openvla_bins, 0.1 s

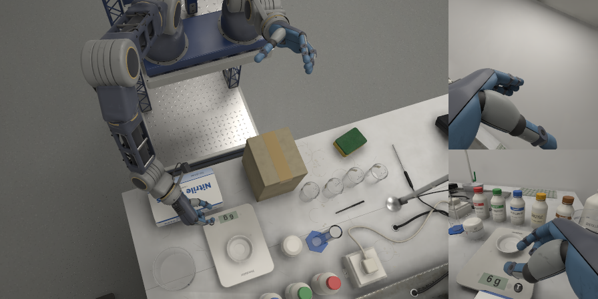R -41 182 1076, 72 16 67, 20 88 -43, 14, tips 13 21 105, 13 58 105, 5 36 62, -9 34 56. L 115 -179 750, -36 78 -51, -90 -15 40, 81, tips 13 10 103, 18 -89 104, 3 -89 105, -11 -90 102. Camera 1192, 4 -37 -93

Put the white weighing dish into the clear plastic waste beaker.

132 134 131 129 125 128 43 128 128 128 128 128 128 128 128 128 128 128 128 128 128 128 128 128 128 255 128 128 128 128 128 128 128 128 128 128 128 128
